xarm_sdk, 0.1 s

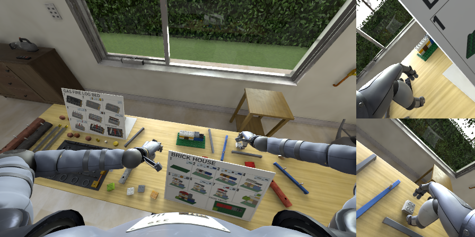R 502 -402 38, 0 0 -100, 98 -19 0, 54, tips 15 12 124, 24 81 125, 7 81 126, -10 40 66, -22 40 59. L 392 120 106, 0 0 -100, -91 40 0, 55, tips 15 -12 124, 23 -81 125, 7 -82 125, -10 -40 66, -21 -39 59. Base. Head 0 52. Camera 126 0 766, 62 0 -78, 0 -100 0
right.set_servo_cartesian([502.4, -402.3, 38.2, 179.9, 0.0, 78.8])
right.set_gripper_position(480)
right.move_thumb(14.9, 12.0, 124.1)
right.move_index(23.6, 81.3, 125.1)
right.move_middle(6.6, 81.1, 125.6)
right.move_ring(-9.7, 40.0, 65.9)
right.move_little(-21.7, 39.5, 59.3)
left.set_servo_cartesian([392.0, 119.5, 105.6, -179.9, 0.1, -113.8])
left.set_gripper_position(484)
left.move_thumb(15.0, -11.9, 124.1)
left.move_index(23.2, -81.4, 125.2)
left.move_middle(7.0, -81.6, 124.7)
left.move_ring(-9.8, -39.9, 66.0)
left.move_little(-21.3, -38.6, 59.1)
base.move(0.0, 0.0, 0.0)
head.move(0.1, 51.6)

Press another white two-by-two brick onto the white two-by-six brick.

right.set_servo_cartesian([501.5, -401.4, 33.0, 179.9, 0.0, 78.8])
right.set_gripper_position(311)
right.move_thumb(14.9, 25.0, 124.1)
right.move_index(23.6, 69.3, 125.1)
right.move_middle(6.6, 68.0, 124.7)
right.move_ring(-9.8, 40.5, 65.5)
right.move_little(-20.8, 39.6, 58.9)
left.set_servo_cartesian([392.1, 119.4, 105.8, -179.9, 0.1, -113.8])
left.set_gripper_position(482)
left.move_thumb(15.1, -11.7, 124.0)
left.move_index(22.6, -81.4, 125.2)
left.move_middle(6.9, -81.6, 124.6)
left.move_ring(-9.9, -39.8, 66.0)
left.move_little(-20.6, -38.7, 58.8)
